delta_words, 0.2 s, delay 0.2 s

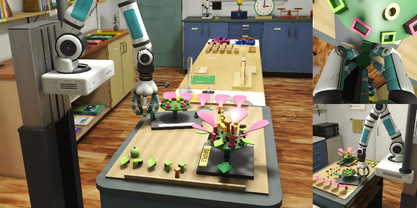R -66 566 1532, -5 100 4, -61 -1 -79, 48, tips 0 -33 146, 32 -10 146, 19 26 146, -19 26 145, -30 -10 146. Base. Camera 634, -1 33 94, 100 3 0

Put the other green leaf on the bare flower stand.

R right 2 up 1 away 1 tipleft 3 close 3t500502500i498500500m499499500r500498500l502501500 B500500500
